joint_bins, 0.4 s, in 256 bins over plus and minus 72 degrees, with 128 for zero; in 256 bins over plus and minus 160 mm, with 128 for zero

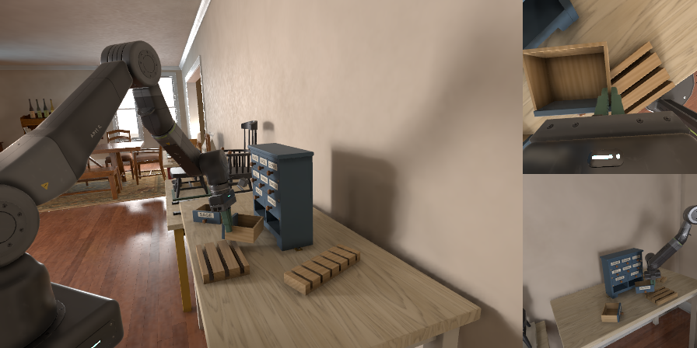R joints -92 61 73 -14 50 93, 143 584 879, 19 -4 -98, 13 -99 7, 5. Torso joints 536. Base. Camera 586 -192 1252, -37 90 -21, 93 37 -4

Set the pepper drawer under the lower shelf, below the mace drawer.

124 137 109 127 125 87 0 128 128 128 128
